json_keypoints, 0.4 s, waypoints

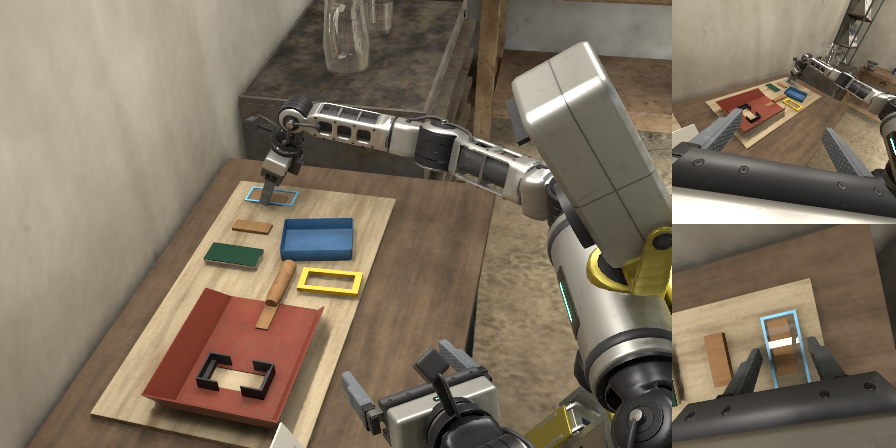R 599 -549 40, 36 -9 -93, -25 -97 0, 63. L 349 187 315, 38 -87 -31, -92 -39 -3, 110. Base. Camera 367 736 960, 6 -78 -62, -100 -3 -6
{"right": {"points": [555.6, -538.8, 151.0, 609.2, -508.9, 39.8, 588.8, -589.7, 39.4]}, "left": {"points": [302.8, 291.8, 352.3, 289.0, 161.6, 313.6, 408.4, 212.8, 317.3]}, "base": [0.0, 0.0, 0.000]}

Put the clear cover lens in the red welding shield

{"right": {"points": [556.5, -539.6, 142.9, 610.2, -509.9, 31.7, 589.7, -590.7, 31.4]}, "left": {"points": [302.8, 291.7, 352.3, 289.0, 161.5, 313.7, 408.4, 212.7, 317.3]}}
